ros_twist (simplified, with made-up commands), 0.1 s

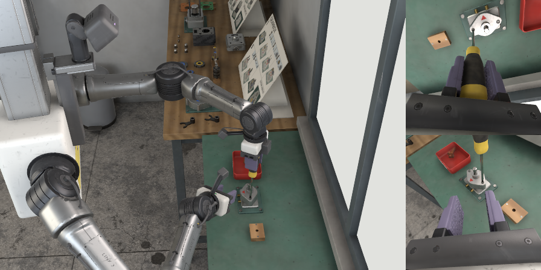R 509 -135 158, 64 64 -43, 71 -71 1, 36. L 616 -64 203, -2 0 -100, 62 78 -1, 29. Base. Camera 249 -1225 1280, 14 77 -62, 98 -21 -4

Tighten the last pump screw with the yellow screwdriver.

right_twist: {linear: {x: 0.000, y: 0.000, z: 0.000}, angular: {x: 0.00, y: 0.00, z: 0.00}}
right_gripper: {position: 0.036}
left_twist: {linear: {x: 0.003, y: -0.011, z: 0.000}, angular: {x: -0.01, y: 0.04, z: -1.77}}
left_gripper: {position: 0.000}
cmd_vel: {linear: {x: 0.000, y: 0.000}, angular: {z: 0.00}}
